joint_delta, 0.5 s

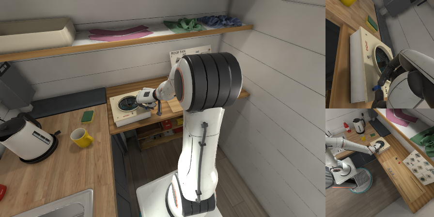R joints 14 12 124 71 37 -150, 626 -13 85, 35 -12 -93, 59 80 12, 1, tips 23 49 154, 26 80 156, 9 64 89, -14 60 80, -31 60 72. Torso joints 558. Camera 14 125 725, 63 -27 -73, -40 -92 0

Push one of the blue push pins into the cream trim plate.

R500504502508499490499t503511496i502490495m500500500r499501499l501500500
